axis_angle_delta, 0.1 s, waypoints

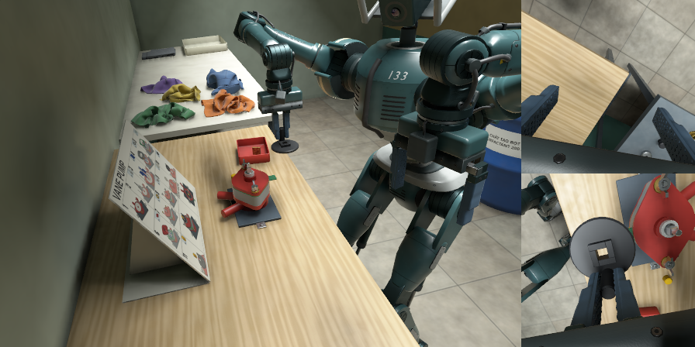R 344 -126 201, 0 -1 -100, 96 -29 0, 15. L 406 389 289, 0 0 -100, 0 100 0, 110. Base. Camera 850 689 624, -41 -77 -49, -86 50 -8

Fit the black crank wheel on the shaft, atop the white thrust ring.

right position: 2.1 -1.3 3.8; rotation: 0.38 0.26 -0.89 0.3; gripper: 0.8
left position: 0.0 0.0 0.0
base: 0.1 0.0 0.0
